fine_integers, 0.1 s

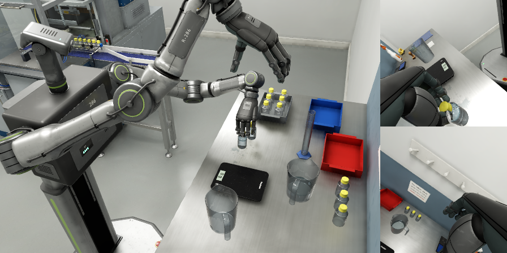R 732 70 652, -2 6 -100, 100 6 -2, 109, tips 18 -6 149, 25 120 150, 5 122 150, -15 122 145, -33 121 123. L 594 456 101, 0 0 -100, 1 100 0, 16, tips 18 -39 148, 26 -73 149, 4 -73 149, -15 -67 145, -33 -69 130. Camera 896 -684 1073, -35 70 -62, 92 39 -8
73222,7048,65172,-21177,-22424,-463,10855,1776,-574,14894,2504,11956,14985,472,12166,14961,-1486,12215,14473,-3336,12086,12348,59395,45598,10138,-186,-31381,32,1639,1767,-3871,14772,2567,-7277,14945,435,-7303,14937,-1490,-6666,14459,-3318,-6907,13016

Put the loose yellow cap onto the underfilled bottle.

77274,7087,59502,-19348,-22408,-1638,10196,1781,243,15020,2503,11630,15024,470,12032,14960,-1487,11866,14474,-3337,11844,12443,61419,43152,13435,2380,-31279,-88,152,1949,-6201,13975,2381,-5916,14488,555,-6470,14560,-1491,-6707,14462,-3311,-6903,13018
